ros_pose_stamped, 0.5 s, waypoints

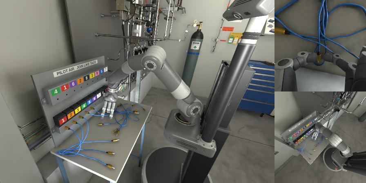R 626 77 751, 10 12 -99, -44 90 7, 13, tips 0 -20 158, 30 120 161, 0 17 160, -30 124 157. Camera 97 750 1353, 36 -82 -45, -90 -43 6
pose: {position: {x: 0.6260, y: 0.0772, z: 0.7511}, orientation: {x: -0.221, y: 0.972, z: 0.048, w: 0.061}}
gripper: {position: 0.0133}
thumb: {thumb_x: 0.0000, thumb_y: -0.0196, thumb_z: 0.1575}
index: {index_x: 0.0303, index_y: 0.1201, index_z: 0.1611}
middle: {middle_x: 0.0000, middle_y: 0.0170, middle_z: 0.1597}
ring: {ring_x: -0.0303, ring_y: 0.1243, ring_z: 0.1573}

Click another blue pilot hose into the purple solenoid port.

pose: {position: {x: 0.6255, y: 0.0783, z: 0.7362}, orientation: {x: -0.221, y: 0.972, z: 0.048, w: 0.062}}
gripper: {position: 0.0109}
thumb: {thumb_x: 0.0000, thumb_y: -0.0185, thumb_z: 0.1574}
index: {index_x: 0.0303, index_y: 0.1252, index_z: 0.1572}
middle: {middle_x: 0.0000, middle_y: 0.0171, middle_z: 0.1602}
ring: {ring_x: -0.0303, ring_y: 0.1245, ring_z: 0.1577}
